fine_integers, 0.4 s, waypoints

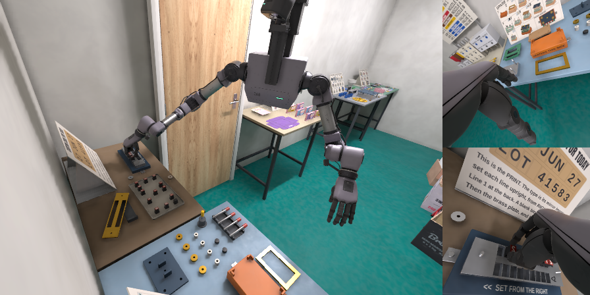R 416 -683 67, 0 -1 -100, 71 -70 1, 4, tips 15 33 125, 21 59 125, 5 45 63, -12 43 56, -28 40 51. L 487 386 198, 0 0 -100, -100 0 0, 96, tips 15 12 123, 26 -105 124, 5 -106 125, -16 -106 122, -40 -102 103. Base. Camera 1214 162 795, -81 -29 -51, -38 92 8
41639,-68347,6692,28898,12120,-2,351,1513,3319,12460,2147,5875,12540,500,4465,6278,-1179,4304,5596,-2780,4041,5090,48692,38600,19817,-22219,22208,-7,9600,1502,1198,12309,2592,-10543,12444,500,-10620,12530,-1612,-10634,12168,-3972,-10202,10318,0,0,0

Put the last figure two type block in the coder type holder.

41625,-68380,6140,28982,12005,114,537,1513,3214,12461,2148,5986,12543,500,4440,6325,-1160,4217,5590,-2761,4051,5091,48677,38596,19836,-22223,22207,-16,9600,1500,1194,12310,2592,-10540,12445,500,-10616,12531,-1612,-10633,12168,-3972,-10201,10319,-69,5,6
